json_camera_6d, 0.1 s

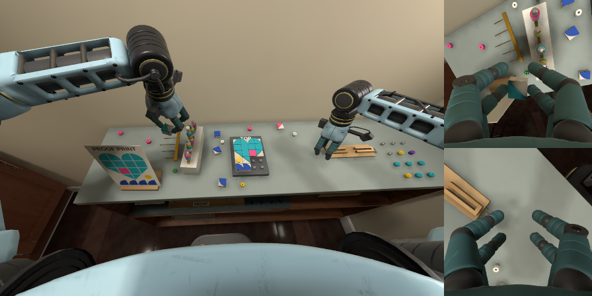R 392 9 574, 17 69 71, -73 57 -38, 36, tips 19 -26 131, 19 26 131, -19 26 131, -19 -26 131. L -158 -78 467, -15 36 92, 93 37 1, 25, tips 19 21 131, 19 -21 131, -19 -22 131, -19 21 131. Base. Head -3 56. Camera 572, 0 -55 -83
{"right": {"position": [0.392, 0.009, 0.574], "rotation": [0.665, 0.451, -0.595, -0.728, 0.570, -0.381], "gripper": 0.036, "thumb": [0.019, -0.026, 0.131], "index": [0.019, 0.026, 0.131], "middle": [-0.019, 0.026, 0.131], "ring": [-0.019, -0.026, 0.131]}, "left": {"position": [-0.158, -0.078, 0.467], "rotation": [0.337, -0.856, 0.392, 0.929, 0.371, 0.011], "gripper": 0.025, "thumb": [0.019, 0.021, 0.131], "index": [0.019, -0.021, 0.131], "middle": [-0.019, -0.022, 0.131], "ring": [-0.019, 0.021, 0.131]}, "base": [0.000, 0.000, 0.000], "head": [-0.050, 0.980]}

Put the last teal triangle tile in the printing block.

{"right": {"position": [0.392, 0.009, 0.574], "rotation": [0.665, 0.451, -0.595, -0.728, 0.570, -0.381], "gripper": 0.036, "thumb": [0.019, -0.026, 0.131], "index": [0.019, 0.027, 0.131], "middle": [-0.019, 0.026, 0.131], "ring": [-0.019, -0.026, 0.131]}, "left": {"position": [-0.072, -0.069, 0.468], "rotation": [0.628, -0.720, 0.297, 0.776, 0.611, -0.158], "gripper": 0.026, "thumb": [0.019, 0.021, 0.131], "index": [0.019, -0.021, 0.131], "middle": [-0.019, -0.018, 0.131], "ring": [-0.019, 0.018, 0.130]}, "base": [0.000, 0.000, 0.000], "head": [-0.050, 0.980]}
